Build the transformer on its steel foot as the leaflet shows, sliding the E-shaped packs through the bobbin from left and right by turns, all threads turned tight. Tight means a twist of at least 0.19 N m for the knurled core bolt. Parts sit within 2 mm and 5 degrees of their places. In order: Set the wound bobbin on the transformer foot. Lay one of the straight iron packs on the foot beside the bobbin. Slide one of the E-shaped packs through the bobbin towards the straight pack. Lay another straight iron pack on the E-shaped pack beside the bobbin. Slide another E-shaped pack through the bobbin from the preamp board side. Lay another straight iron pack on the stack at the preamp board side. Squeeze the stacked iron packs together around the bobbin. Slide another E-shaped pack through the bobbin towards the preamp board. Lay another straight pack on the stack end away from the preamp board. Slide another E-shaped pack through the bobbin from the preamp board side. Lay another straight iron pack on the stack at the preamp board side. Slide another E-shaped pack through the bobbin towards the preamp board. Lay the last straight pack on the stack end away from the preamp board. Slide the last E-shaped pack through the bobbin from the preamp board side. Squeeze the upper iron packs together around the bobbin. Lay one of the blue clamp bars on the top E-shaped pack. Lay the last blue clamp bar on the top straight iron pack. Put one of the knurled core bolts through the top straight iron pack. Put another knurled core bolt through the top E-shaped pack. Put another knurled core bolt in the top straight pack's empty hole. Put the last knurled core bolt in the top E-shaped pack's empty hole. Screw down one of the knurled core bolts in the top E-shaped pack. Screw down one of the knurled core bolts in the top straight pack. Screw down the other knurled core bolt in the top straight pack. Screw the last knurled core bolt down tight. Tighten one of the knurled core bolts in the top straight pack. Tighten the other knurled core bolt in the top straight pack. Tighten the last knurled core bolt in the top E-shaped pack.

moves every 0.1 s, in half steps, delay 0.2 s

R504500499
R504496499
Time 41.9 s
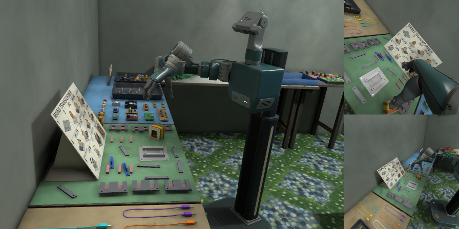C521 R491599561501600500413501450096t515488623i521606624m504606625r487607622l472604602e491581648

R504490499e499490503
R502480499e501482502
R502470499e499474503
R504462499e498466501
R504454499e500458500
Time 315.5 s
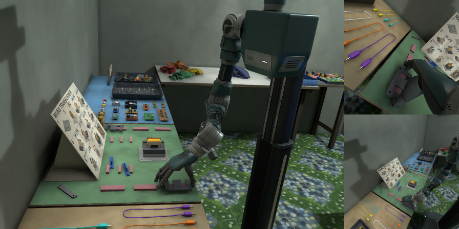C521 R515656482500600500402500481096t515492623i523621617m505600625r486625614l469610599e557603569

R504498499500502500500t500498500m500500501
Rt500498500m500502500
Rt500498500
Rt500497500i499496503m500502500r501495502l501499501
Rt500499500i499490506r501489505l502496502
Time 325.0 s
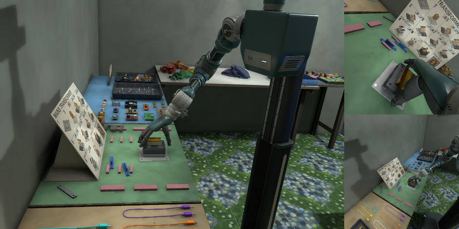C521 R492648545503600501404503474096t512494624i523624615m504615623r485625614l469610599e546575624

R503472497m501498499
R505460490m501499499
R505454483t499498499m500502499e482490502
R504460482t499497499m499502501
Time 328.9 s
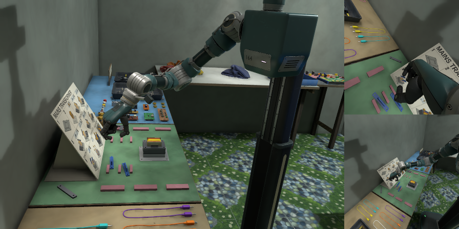C521 R452620495502600501420502440018t517524607i517569608m506544574r490540567l479539560e511580585

R428466413498480501500t500501500i500499500
R431468414499480503500t500501500i500501500
R438472423499482503500i500501500
R446476434499484503500
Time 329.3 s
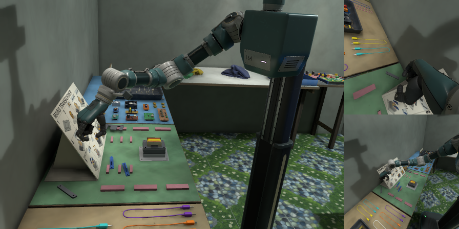C521 R436614477501600501431502428015t517525606i517567607m506544574r490540566l479539560e500573564

R461482452499488503500
R476488468
R491494486501498502500
hold
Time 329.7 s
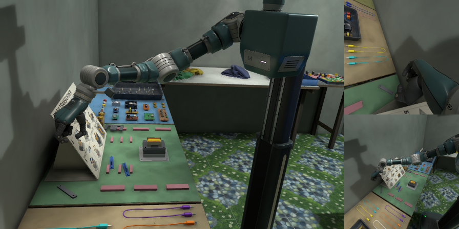C521 R425609464500600501439501421015t517526606i517568607m506544574r490540566l479539560e495561545

hold
hold
hold
hold
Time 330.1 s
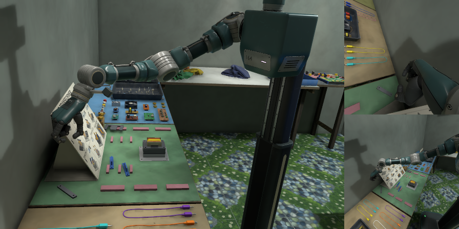C521 R424609463500600501439500421015t517526606i517568607m506544574r490540566l479539560e494559542

hold
R504502499
R504510499e497504497
R504520501e497516497
R503532501e499530496
R503540501e500538494
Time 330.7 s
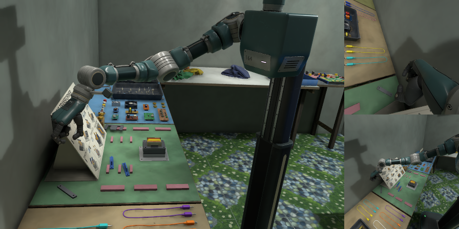C521 R424610462500600501439500421015t517526606i517568607m506544574r490540566l479539560e494560542

R504550501e502542493
R504546499e502538493
R504540499e500538494
R504540499e500540494
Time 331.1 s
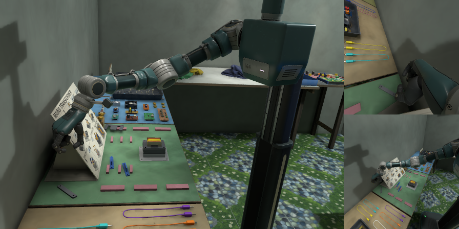C521 R423619463500600501439500421015t517526606i517568607m506544574r490540566l479539560e494568542

R504542501e501540496
R504538501e501538496
R503536501e501536496
R504536499e500536494
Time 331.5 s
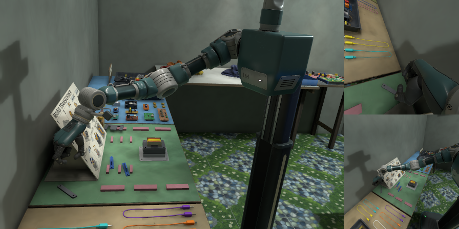C521 R424629463500600501439500421015t517526606i517568607m506544574r490540566l479539560e494577542

R504538499e500536494
R504538499e501536496
R503538501e499538496
R503538501e499540496
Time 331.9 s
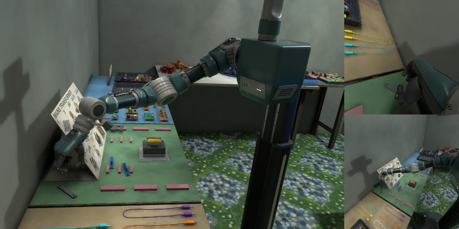C521 R424638463500600501439500421015t517526606i517568607m506544574r490540566l479539560e494586542

R504540501e501540496
R504538499e501538496
R504538499e501538496
R504532499e499538496
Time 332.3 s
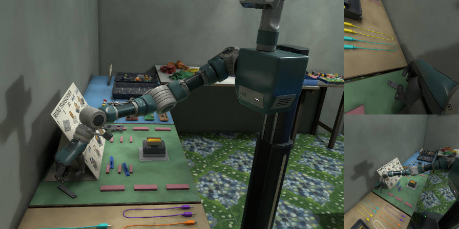C521 R424646463500600501439500421015t517526606i517568607m506544574r490540566l479539560e494595542

R504522501e497530499
R503510501e497514499
hold
hold
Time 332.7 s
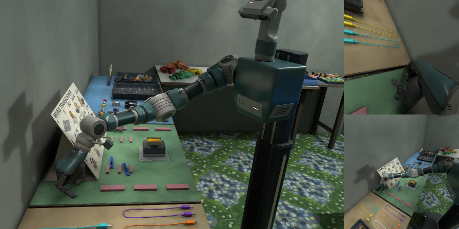C521 R424653463500600501439500421015t517526606i517568607m506544574r490540566l479539560e494603542

hold
hold
hold
R511516496
R518532491497498499500
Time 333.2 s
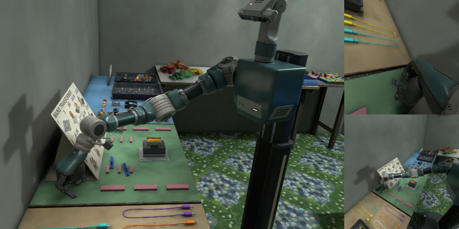C521 R424654463500600501439500421015t517526606i517568607m506544574r490540566l479539560e494604542

R514536493
R508526497500500500500
R504514499
hold
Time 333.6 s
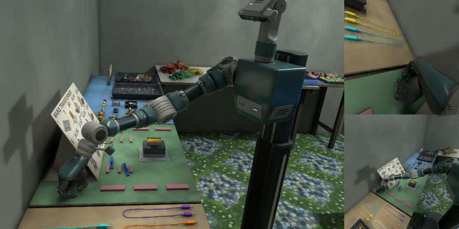C521 R426659462501600500440500420015t517526606i517568607m506544574r490540566l479539560e495606541

hold
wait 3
R503496501
hold
hold
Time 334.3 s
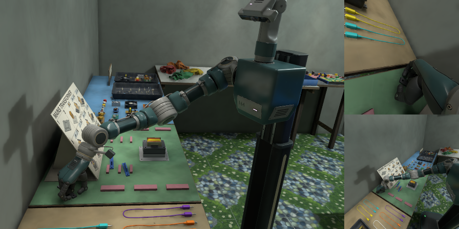C521 R426661461500600500440500420015t517526606i517568607m506544574r490540566l479539560e496606541

hold
Rt501505500i501495500
hold
Ri500495500
Ri500495500
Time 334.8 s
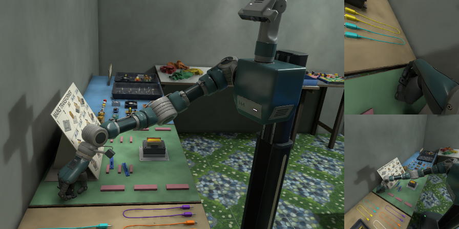C521 R426661462500600500440500420011t517529606i518565607m506544574r490540566l479539560e496606541

Rt500501500i500495500
Rt500502500i501495500
Rt500503500i500500501
Rt500499500i500499500
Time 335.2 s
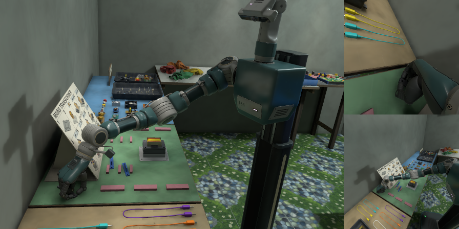C521 R426661462500600500440500420005t518532606i518560608m506544574r490540566l479539560e496606541

Rt500501498i500497498m500500499r500500499l500500499
Rt500504498i501494497m500500497r500500497l500500497
Rm500500497l501500497
Rt500505498m500500497r500500497
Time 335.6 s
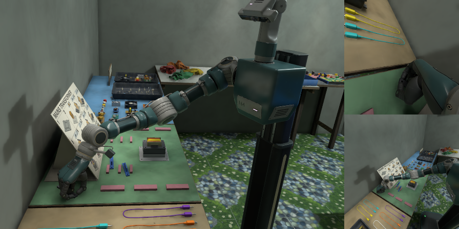C521 R426661462500600500440500420004t518532606i518559608m506544573r490540565l479539559e496606541

Ri501494497m500500497r500500497l501501497
Rm500500497
Rm500500497r500500497l500500498
R504500499500504500500m500500497r500500497l500500498
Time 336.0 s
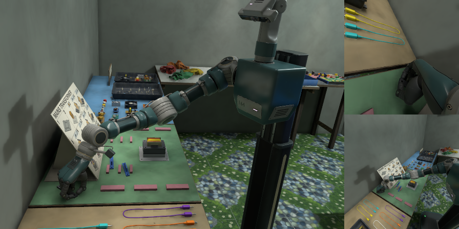C521 R426661461500600500440500420004t518533606i518559608m506544569r490540561l479539555e496606541

R503500497500514500500
R505500496501520502500m500500497r499501498l500501498
R507500495501524502500
R507500495500524500500
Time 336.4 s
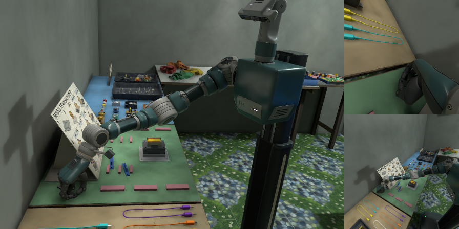C521 R425661461500600500434500424004t517533607i518559608m506544566r491540558l479540553e496606541

R506500494500524500500m500501498r500501499l500501499
R504500494500524500500
R506500494500524500500
R506500494500524500500r500501499l500501500
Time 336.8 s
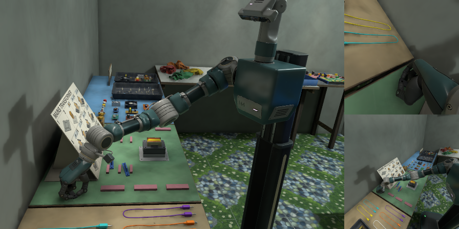C521 R426661460500600500422500437004t517533607i518559608m506545563r490541557l478541551e497608540

R504500494500524500500
R504502494500522500500
R504502494501522502500
R503502497501524502500
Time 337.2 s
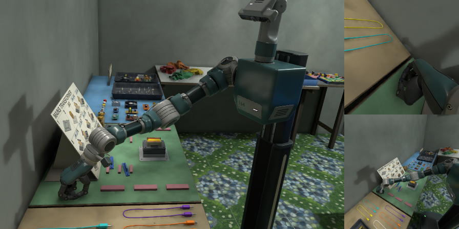C521 R426661459500600500413500451004t517533607i518559608m506545562r490542556l478542551e498608537

R503502497500524500500
R503502497500524500500
R502502499500524500500
R502502499500524500500
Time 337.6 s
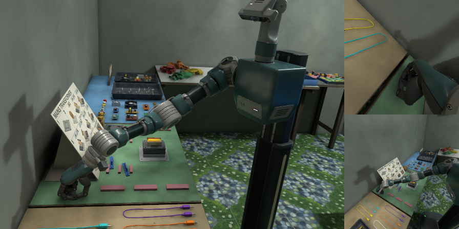C521 R426661458500600500405500468004t517533606i518559608m506545562r490542556l478542551e500608534

R502502499502524499500
R503502501502522499500
R503502501500520500500
R503502501500516500500
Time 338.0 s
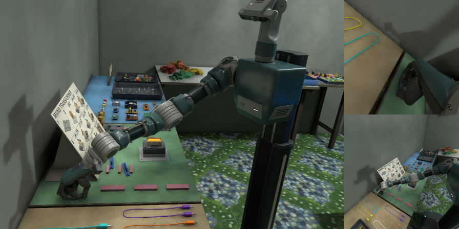C521 R426661458500600500401500486004t517533606i518559608m506545562r490542556l478542551e501607529

hold
hold
R503502501
hold
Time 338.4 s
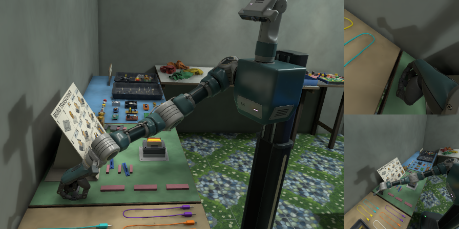C521 R426661458500600500400500495004t517533606i518559608m506545562r490542556l478542551e502605526

hold
Rt501502499i501497499
Rt500499500i500499500
Ri500501500
Rt500498500i500502500
Rt500497501i500503500
Rt500497500i500503500
Rt500494500i499507500m500499504r500500503l501498502
Rt500496500m500499506r500499504l500499503
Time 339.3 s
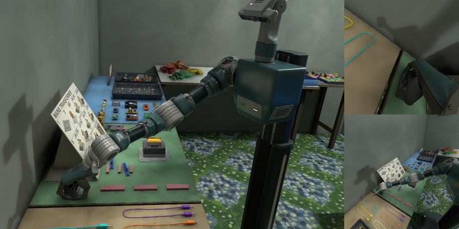C521 R426662458500600500400500495008t517530607i518561608m506545562r490542556l478542551e502605526

Rt500498500m500500507r500497504l501498505
Rm500500506r500499505l500499504
Rm500500505r500500504
Ri500500499m500500504r500501503l500500502
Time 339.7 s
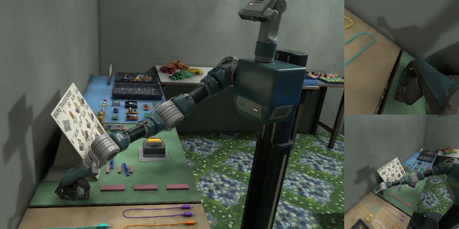C521 R426662458500600500400500495015t517525607i517568608m506544568r490541560l478540554e502605526

Rm500500502r500500502
Rr500500502l500500502
hold
R503490501
R503476501
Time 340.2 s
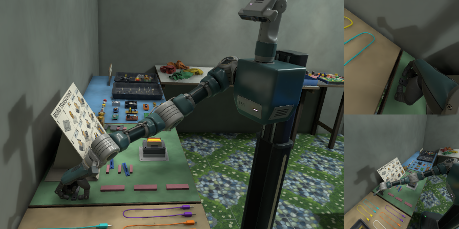C521 R426662458500600500400500495015t517526607i517568607m506544574r490541565l478540558e502605526

R503470514500498500500l501499501
R502472533500496500500
R501482544500496500500
R501488538500496500500
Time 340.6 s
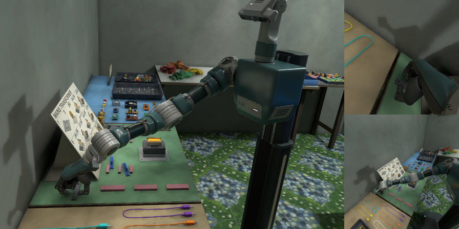C521 R426657460500600500400500494015t517526607i517568607m506544574r490541566l479539560e501606529

R504494524500496500500
hold
R503498501
hold
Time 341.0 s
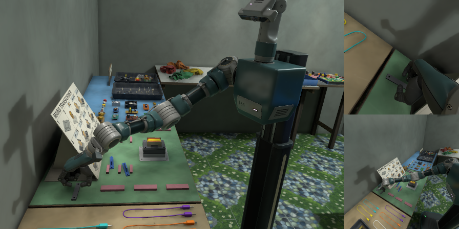C521 R426655467500600500400500491015t517526607i517568607m506544574r490541566l479539560e499610538

hold
hold
R503518501501496502500
R501534504503492501500e501502502
R501534504502494499500
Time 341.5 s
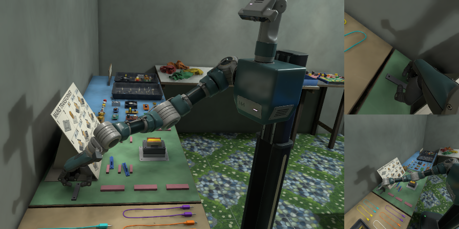C521 R426655467500600500400500491015t517526607i517568607m506544574r490541566l479539560e499610538

R500518500
R504510499
hold
hold
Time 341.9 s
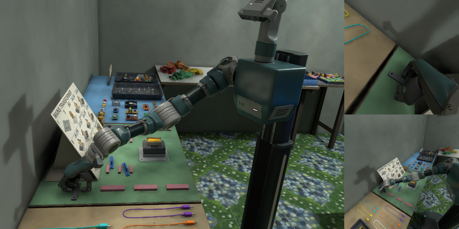C521 R426661468500600501401500487015t517526607i517568607m506544574r490541566l479539560e500611539

hold
hold
R503500501
hold
R502500499
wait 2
Rt500505500i500496501
hold
Ri500495500
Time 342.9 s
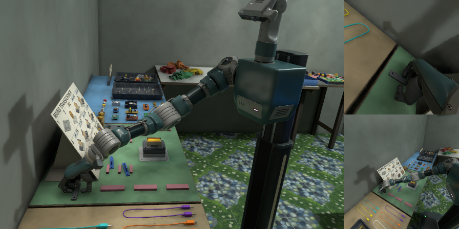C521 R426662468500600500401500487015t517526606i517568607m506544574r490541566l479539560e500611539

Ri501495500
Rt501501500i501495500
Rt500502500i500495500
Rt500503500i500495500
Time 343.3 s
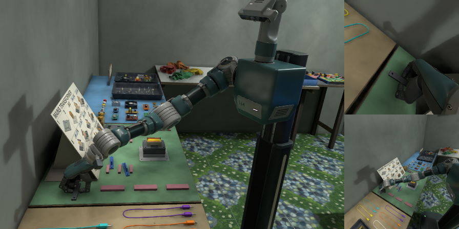C521 R425662468500600500401500487008t517531606i518563608m506544574r490541566l479539560e500611539

Rt500501500i499500500
Rt500501499i500498499l500500499
Rt501503498i501496498m500500497r500500497l500500497
Rl501500497
Rt501504498i501495498m500500497r500500497
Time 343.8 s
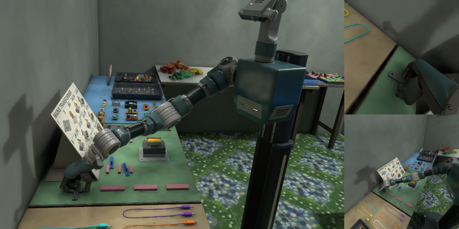C521 R426662468500600500401500487005t517532606i518560608m506544574r490541566l479539559e500611539

Rt500504498m500500497r500500497l501501497
Rm500500497
Rm500500497r500500497l500500498
R503494501m500500497r500500497l500500498
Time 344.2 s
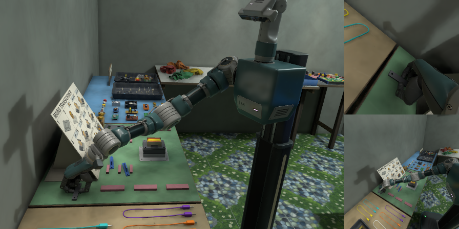C521 R426662468500600500401500487004t518533606i518560608m506544569r490541561l479539555e500611539

R504484501
R511474500m500500497r500501498l500501498
R523470500
R537474502
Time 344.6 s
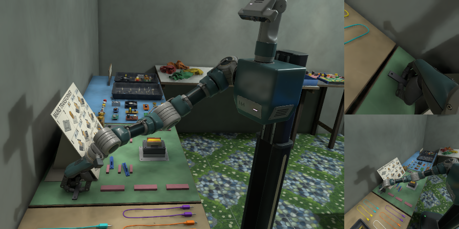C521 R426660468500600501401500487004t518533606i518560608m506544566r491540558l479540553e500611539

R548480502i501494497m500501498r499501499l500501499
R549486499
R540490500
R526494501r500501499
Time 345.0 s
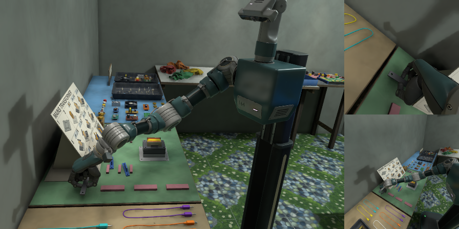C521 R434655468500600500401500487004t518533606i518560608m506545563r490542557l479541551e500614543

hold
R504498499
hold
hold
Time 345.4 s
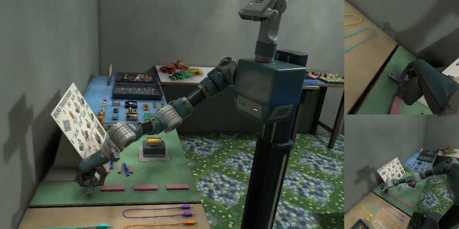C521 R438655468500600501401500487004t518533606i518560608m506545562r490543556l478541551e502616545

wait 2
R502492499e496490501
R502482499e496478501
R503468501e498468501
R504460501e500462500
